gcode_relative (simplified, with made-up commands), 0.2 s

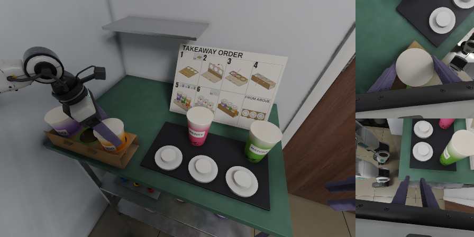R 367 -284 143, 10 49 -87, 98 -20 0, 30. L 445 311 112, 20 -20 -96, -71 -70 0, 91. Base. Head 14 43. Camera 150 19 509, 71 17 -69, 23 -97 0

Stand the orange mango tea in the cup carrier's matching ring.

T2 G91 G1 X0.0 Y0.0 Z0.0 A0.0 B0.0 C0.0 S110.1
